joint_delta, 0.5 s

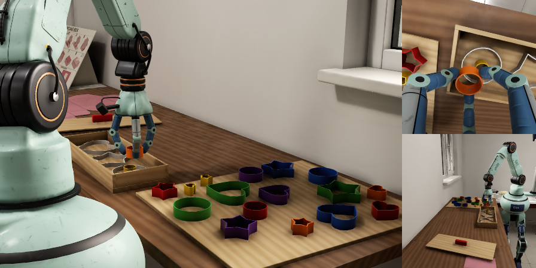R joints 53 24 120 10 33 -41, 239 -333 928, -1 1 -100, 94 -34 -1, 37, tips 0 -26 146, 23 13 147, -23 13 146. Torso joints 291. Base. Camera -955 249 1325, 81 -53 -26, -54 -84 0

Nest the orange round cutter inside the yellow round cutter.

R471535471509489520485t500505498i493496498m507496497 B500500500
